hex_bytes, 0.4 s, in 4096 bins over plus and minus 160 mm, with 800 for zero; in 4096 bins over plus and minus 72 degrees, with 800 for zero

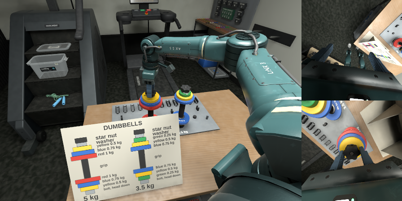R 0 392 554, -1 100 0, -21 0 -98, 48. L -451 162 225, 0 100 0, 81 0 59, 110. Base. Head -36 39. Camera 658, 0 63 78, 100 0 0

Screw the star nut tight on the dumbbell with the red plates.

8057FF8047FD7FD87FA78800800800800800800000800800800800800
